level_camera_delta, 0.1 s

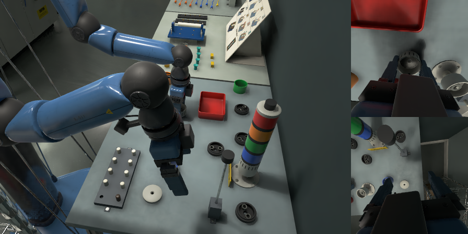R 24 460 324, 29 96 -3, -9 0 -100, 94. L 28 658 737, 0 100 -1, -26 0 -97, 54. Base. Camera 1503, 2 69 72, 100 -2 0

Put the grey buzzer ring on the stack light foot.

R500500500 L499488499500500500495 B500500500
